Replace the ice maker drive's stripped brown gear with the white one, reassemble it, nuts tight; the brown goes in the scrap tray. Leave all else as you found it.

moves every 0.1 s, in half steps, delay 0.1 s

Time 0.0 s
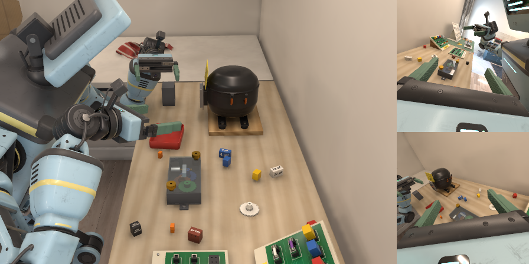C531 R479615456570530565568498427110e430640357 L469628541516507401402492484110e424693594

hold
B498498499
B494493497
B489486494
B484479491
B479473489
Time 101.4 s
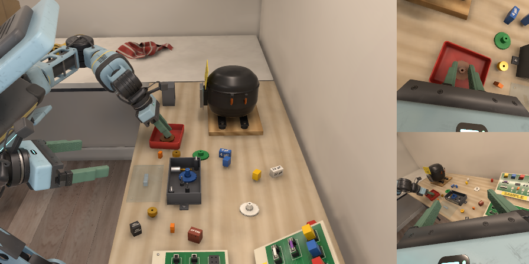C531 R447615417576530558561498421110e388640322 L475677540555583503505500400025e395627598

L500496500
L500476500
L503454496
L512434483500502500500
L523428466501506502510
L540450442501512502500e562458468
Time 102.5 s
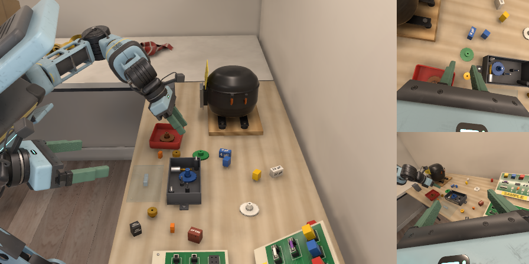C531 R447616417576530558561498421110e388640322 L490661518554584495491500400035e417614585

L559500412499518498500
L559500412499516498500
L559500412498516496500
L558500410498518496500
L560498411498518496500e547498420
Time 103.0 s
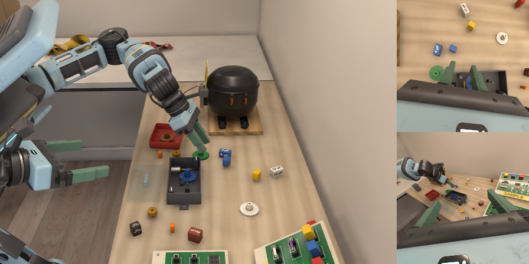C531 R447616417576530558561498421110e388640322 L506662494553583486476499403035e435612566

L560500411498516496500e543496416
L560500411498516496500e539504413
L559500412500516496500e535514410
L560500414500516496500
L559500417497516495500
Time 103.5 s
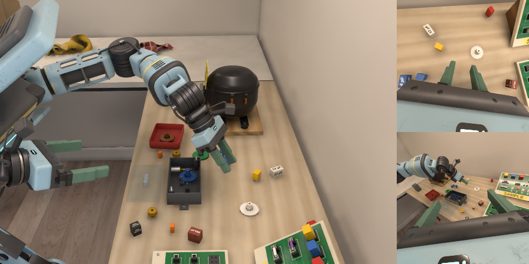C531 R447616417576530558561498421110e388640322 L523661469552582477460499408035e446613542

L550506430497514495500
L537516445500510496500
L522524469
L510526488499502498500
L504516500
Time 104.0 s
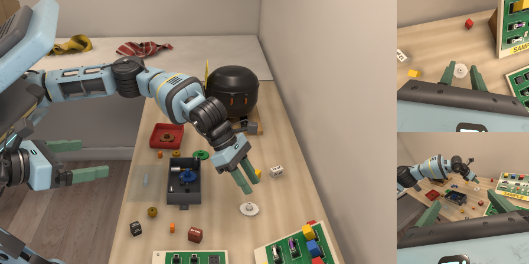C531 R447616417576530558561498421110e388640322 L534664452552581471451500413035e451619522

hold
L500500500
hold
hold
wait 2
L500516500500500500492
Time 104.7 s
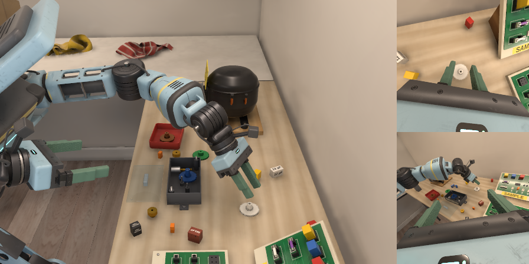C531 R447615417576530558561498421110e388640322 L535667452552580470450500413035e451620522

L498532501
L498542501
L499538498
L499534498
L498524501
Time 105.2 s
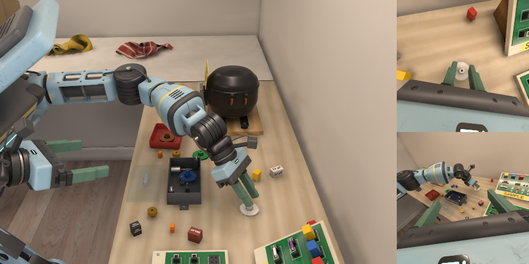C531 R447616417576530558561498421110e388640322 L534675452552580470450500413027e451624522

L498512501
L500504500
hold
L500500500
L500500500500500500473
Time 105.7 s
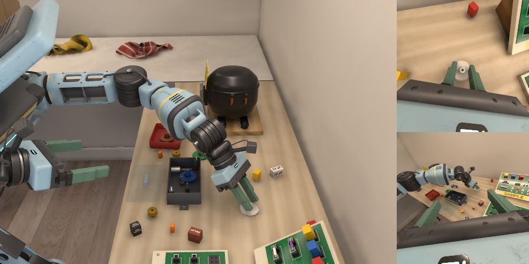C531 R447615417576530558561498421110e388640322 L534678452552580470450500413027e451626522

hold
L500500500
hold
hold
hold
L500478500
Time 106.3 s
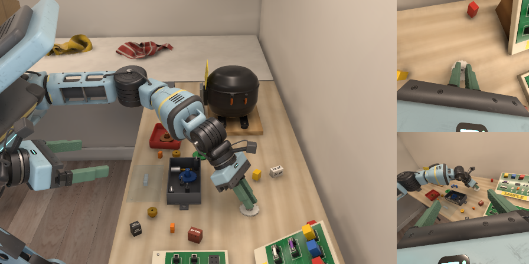C531 R447615417576530558561498421110e388640322 L534678452552580470450500413012e451626522

L498454501
L494428505
L483418511
Re499500498 L454434525500498500500e488448556
L429466541
